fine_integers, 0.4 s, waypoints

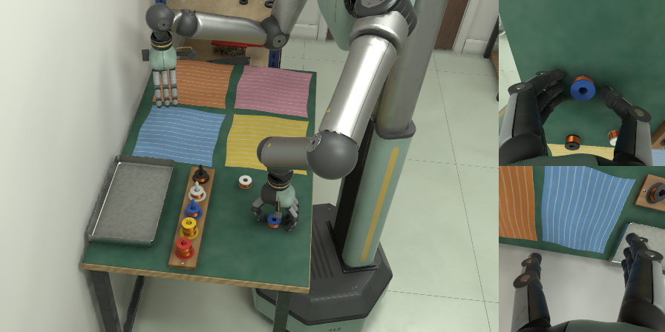R 543 -134 197, 0 0 -100, 0 100 0, 126, tips 0 -75 145, 23 74 147, 0 74 147, -23 74 147. L 277 270 21, -1 0 -100, 96 -27 0, 58, tips 0 39 145, 23 -37 147, 0 -37 147, -23 -37 147. Base. Camera 574 1286 1294, -15 -69 -71, -99 17 4
54283,-13381,19740,2,-31395,33,12610,0,-7529,14510,2303,7361,14675,0,7361,14675,-2303,7361,14675,27706,26992,2089,-24994,-19033,100,5825,0,3894,14499,2303,-3688,14700,0,-3701,14675,-2303,-3697,14693,0,0,0

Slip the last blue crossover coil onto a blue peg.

54304,-13397,19741,1,-31405,16,12610,0,-7528,14510,2303,7360,14675,0,7360,14675,-2303,7360,14675,27736,26979,2102,-24995,-19044,94,4623,0,3258,14502,2303,-2928,14705,0,-3040,14679,-2303,-3037,14697,-15,-3,-1
